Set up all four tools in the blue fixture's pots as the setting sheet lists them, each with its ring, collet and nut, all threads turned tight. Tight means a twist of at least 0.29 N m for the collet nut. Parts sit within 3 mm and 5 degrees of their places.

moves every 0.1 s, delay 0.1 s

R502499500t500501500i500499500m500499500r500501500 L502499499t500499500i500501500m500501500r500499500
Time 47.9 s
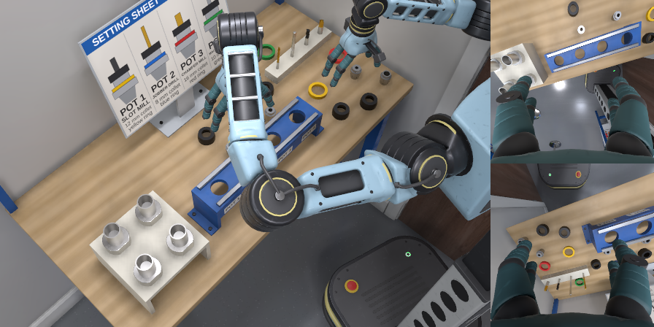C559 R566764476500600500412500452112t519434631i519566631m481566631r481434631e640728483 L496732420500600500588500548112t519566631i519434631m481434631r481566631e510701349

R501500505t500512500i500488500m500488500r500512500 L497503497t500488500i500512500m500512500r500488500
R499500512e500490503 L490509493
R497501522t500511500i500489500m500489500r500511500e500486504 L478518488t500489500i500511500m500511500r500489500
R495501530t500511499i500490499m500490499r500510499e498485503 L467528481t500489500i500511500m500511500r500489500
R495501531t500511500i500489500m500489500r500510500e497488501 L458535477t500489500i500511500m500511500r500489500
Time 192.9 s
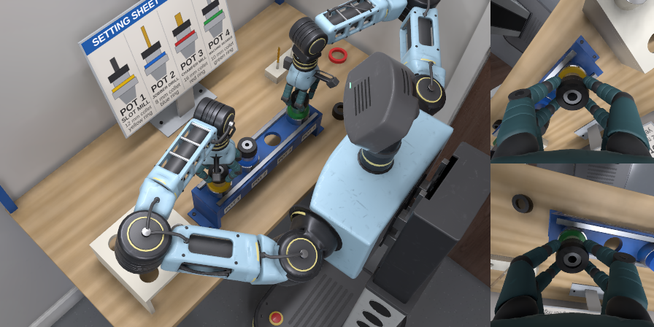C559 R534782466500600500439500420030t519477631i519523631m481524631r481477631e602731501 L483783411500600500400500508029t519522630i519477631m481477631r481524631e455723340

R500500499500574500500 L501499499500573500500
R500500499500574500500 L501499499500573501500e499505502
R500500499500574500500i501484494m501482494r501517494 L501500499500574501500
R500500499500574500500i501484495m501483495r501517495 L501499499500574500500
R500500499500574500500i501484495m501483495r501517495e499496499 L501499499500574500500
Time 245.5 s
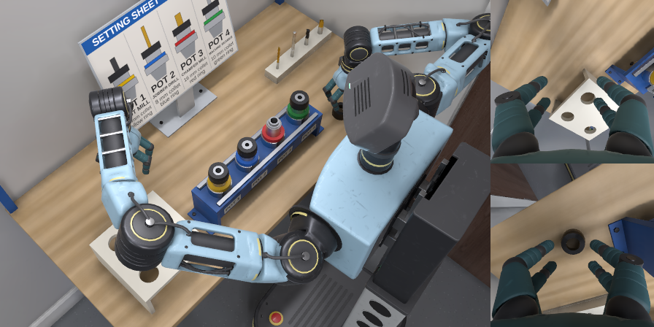C559 R569811488500600500408500462050t519467631i519533631m481533631r481467631e644742480 L431776414500600500600500493070t519543631i519457631m481457631r481543631e456720341

R500529498
R500525498
R501519498
R501511499
hold
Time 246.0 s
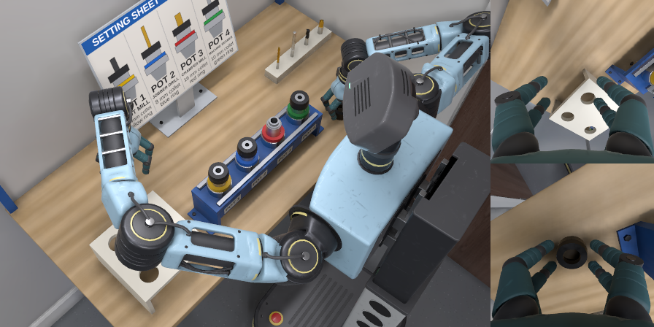C559 R569821487500600500408500462050t519467631i519533631m481533631r481467631e642743483 L431776414500600500600500493070t519543631i519457631m481457631r481543631e456720341

hold
hold
hold
R500499499500499500500t500505500i500495500m500495500r500505500
hold
Rt500505500i500495500m500495500r500505500
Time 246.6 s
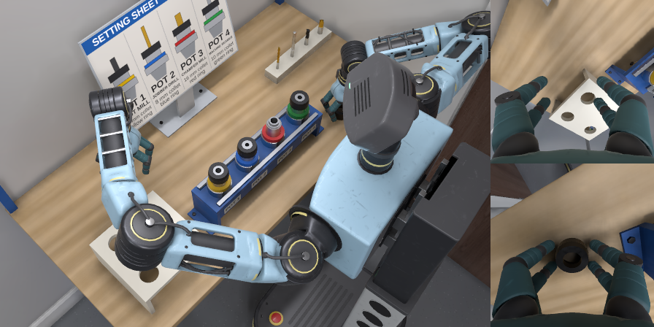C559 R569822487500600500408500461046t519469631i519531631m481532631r481469631e642743483 L431776414500600500600500493070t519543631i519457631m481457631r481543631e456720341

R500500499500499500500t500505500i500495500m500495500r500505500
Rt500505500i500495500m500495500r500505500
R501500499500499500500t500505500i500495500m500495500r500505500
Rt500499500i500495500m500495500r500505500
R501499499500499500500t500502499i500497499m500497499r500503499
Rt500506498i500491497m500490497r500509497
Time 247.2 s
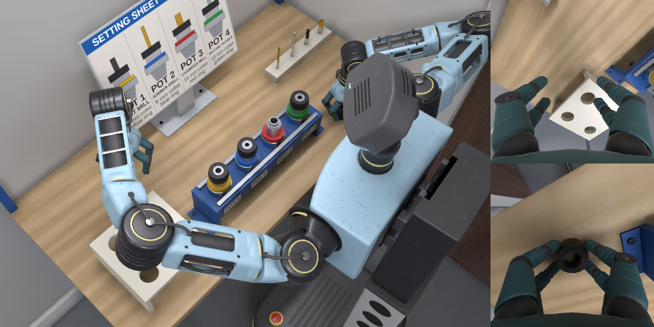C559 R569823487500600500408500460034t519475631i519525631m481526631r481475631e642743483 L431776414500600500600500493070t519543631i519457631m481457631r481543631e456720341

R500498499500498500500t500508498i500489497m500489497r500512497
R500491499500497500500m500489497
R500481499500493500500r500511497
R499464499500480500500
R498449498500465500500e508500493
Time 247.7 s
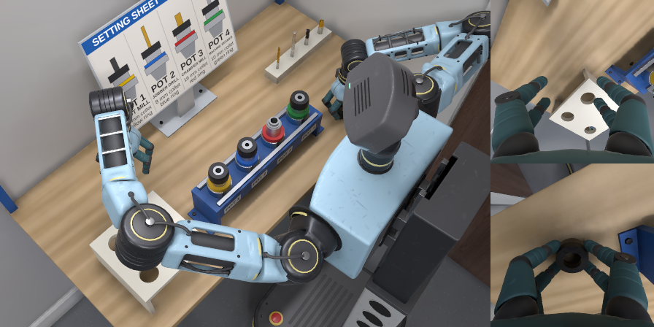C559 R569820487500600500410500457031t519476630i519524631m481524631r481476631e642742482 L431776414500600500600500493070t519543631i519457631m481457631r481543631e456720341

R496437496500452500500t500507499i500488497m500488497r500512497e505502494
R494432494500444500500t500508498i500486496m500486496r500514496e500503501
R490430491500441500500t500509497i500484495m500485495r500516495
R486431488500440500500
R480433483500439500500
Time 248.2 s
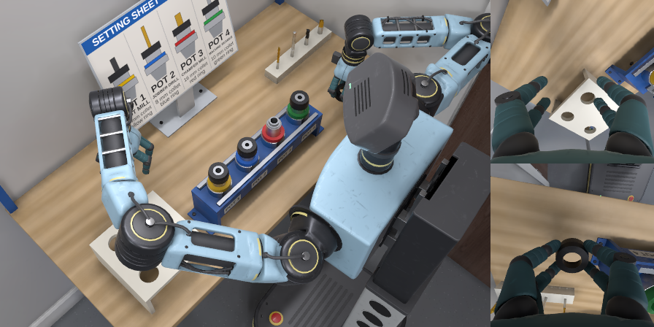C559 R567797486499600500451499413030t519477630i519523631m481523631r481476631e644743481 L431776414500600500600500493070t519543631i519457631m481457631r481543631e456720341

R473437478500439500500t499508498
R465445472500439499500
R458454467500439499500
R451468461500439500500
R446479457499439500500e422479528
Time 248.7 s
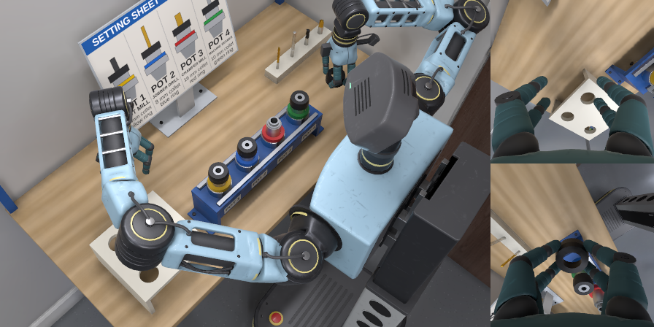C559 R556773478500600500532500405030t519477630i519523631m481523630r481477631e628738493 L431776414500600500600500493070t519543631i519457631m481457631r481543631e456720341

R443490455499440500500e418480520
R443497454500440500500
R443502454500440501500
R444505455499441501500
R449509459499446501500e430498492
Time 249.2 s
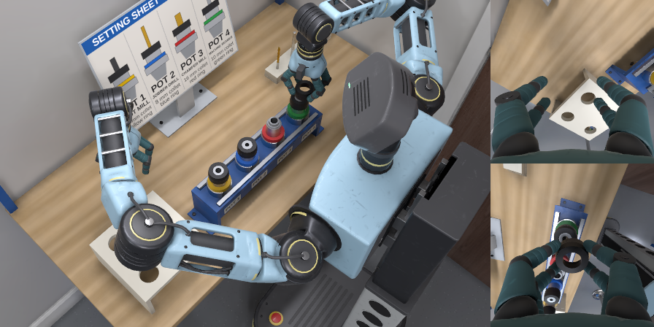C559 R534768461501600500592499460030t519477630i519523631m481523630r481476631e595731501 L430777414500600500600500493070t519543631i519457631m481457631r481543631e456720341

R457513465499452501500
R470519475499466501500
R483523485499479502500
R493523493
R498518497
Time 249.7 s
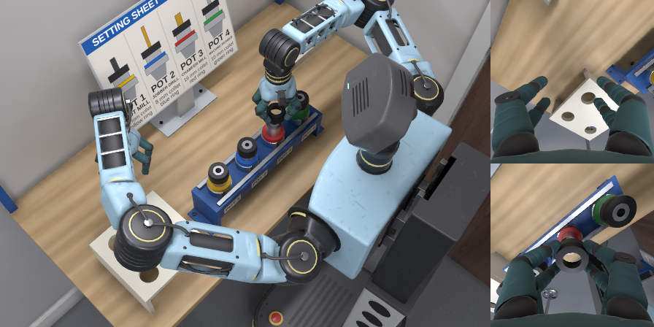C559 R517774448502600500598498519030t519477630i519523631m481523630r481476631e574732498 L430777414500600500600500493070t519543631i519457631m481457631r481543631e456720341

R500510499500499501500
hold
R501501499
hold
hold
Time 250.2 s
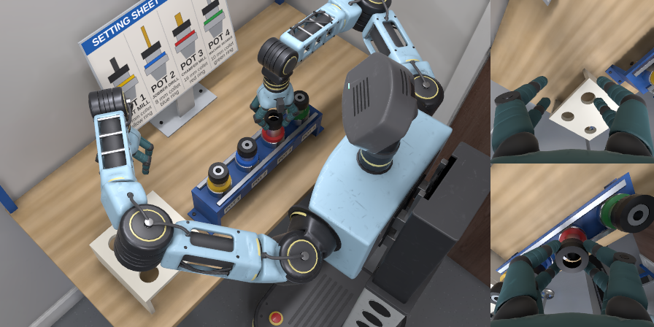C559 R517779448500600500598500522030t519477630i519523631m481523630r481476631e573735498 L430777414500600500600500493070t519543631i519457631m481457631r481543631e456720341

hold
hold
hold
hold
R502499500
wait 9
R501500500
R501501500
R501503500
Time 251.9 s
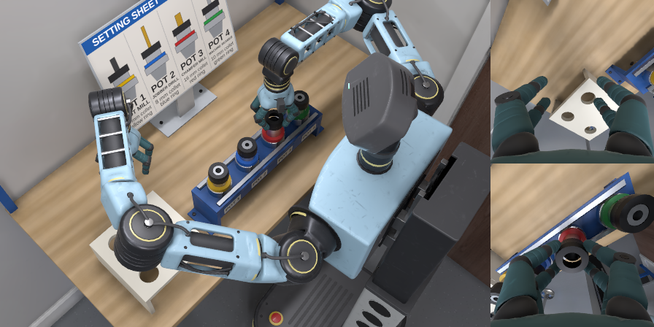C559 R517779448500600500598500522030t519477630i519523631m481523630r481476631e573735498 L430777414500600500600500493070t519543631i519457631m481457631r481543631e456720341

R501505499
R501506499
R502505499
hold
hold
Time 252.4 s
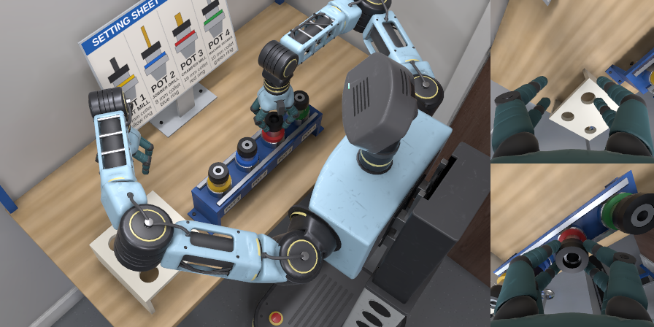C559 R517781448500600500598500522030t519477630i519523631m481523630r481476631e573736498 L430776414500600500600500493070t519543631i519457631m481457631r481543631e456720341

R501501500
hold
hold
R501499500
R501498500
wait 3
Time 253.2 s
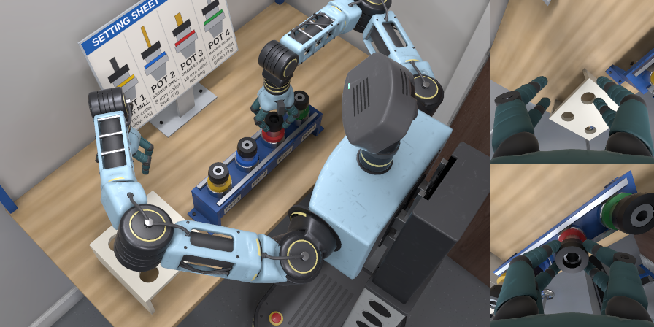C559 R517781448501600500598500522030t519477630i519523630m481523630r481476631e573736498 L430777414500600500600500493070t519543631i519457631m481457631r481543631e456720341

R501500499
R501501499
R501502499
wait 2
R501499500
R501498500
R501497500
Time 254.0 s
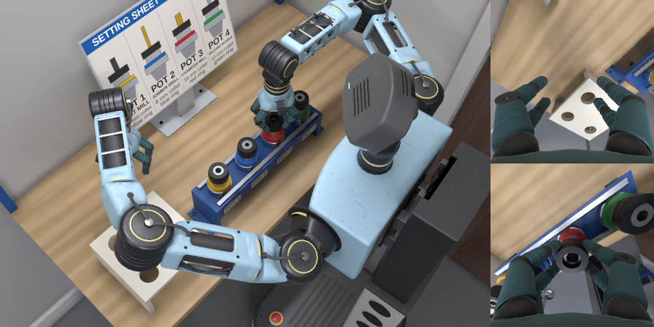C559 R517781448500600500598500522030t519477630i519523630m481523630r481476631e573736498 L430777414500600500600500493070t519543631i519457631m481457631r481543631e456720341

R501498500
R501499500
R501501499
hold
R501502499
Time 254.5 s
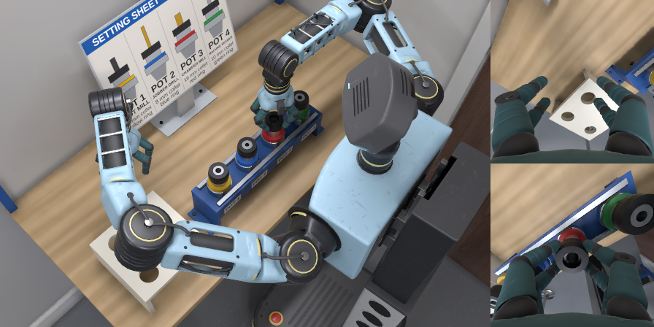C559 R517781448500600500598500522030t519477630i519523630m481523630r481476631e574736498 L430776414500600500600500493070t519543631i519457631m481457631r481543631e456720341

hold
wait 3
R501500501
R500500501
hold
R499500500
